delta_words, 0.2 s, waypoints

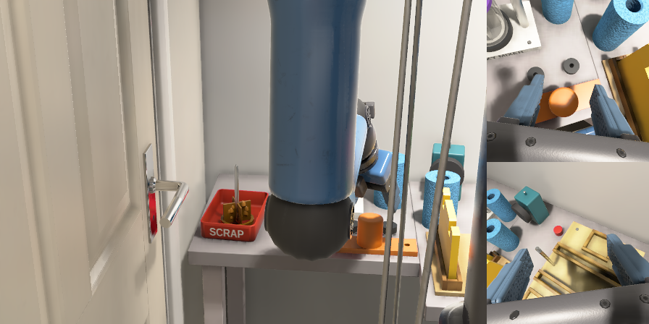R 590 471 1290, -41 63 66, 86 1 52, 94. L 210 580 1230, 31 81 50, 85 0 -53, 60. Base. Camera 666, -1 38 92, 100 1 0

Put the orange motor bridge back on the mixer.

R right 0 L left 1 down 18 tipaway 0
